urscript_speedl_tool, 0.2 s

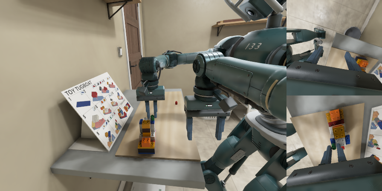R 17 276 549, 0 100 1, -100 0 10, 18. L 163 264 368, 0 100 -1, -100 0 10, 72. Base. Camera 401, -2 32 95, 100 7 0

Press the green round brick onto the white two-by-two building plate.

speedl(in_tool([0.000, 0.000, 0.000, 0.00, 0.00, 0.00]), a=5) # right
rq_move(187) # right
speedl(in_tool([0.000, 0.000, 0.000, 0.00, 0.00, 0.00]), a=5) # left
rq_move(88) # left
set_base([0.000, 0.000, 0.00])
